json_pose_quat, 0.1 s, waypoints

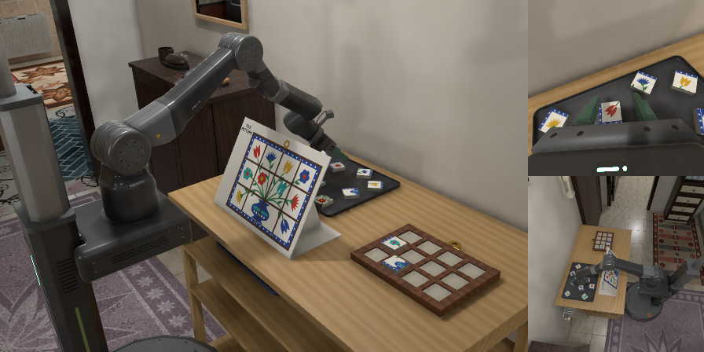R 853 43 69, 69 -23 -69, -32 -95 -1, 60. Base. Camera -316 -1230 854, 49 75 -45, 82 -57 -6
{"arm": {"position": [0.853, 0.043, 0.069], "rotation": [0.059, 0.907, -0.153, 0.388], "gripper": 0.060}, "base": [0.000, 0.000, 0.000]}

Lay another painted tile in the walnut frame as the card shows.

{"arm": {"position": [0.847, 0.062, 0.059], "rotation": [0.054, 0.913, -0.136, 0.382]}}
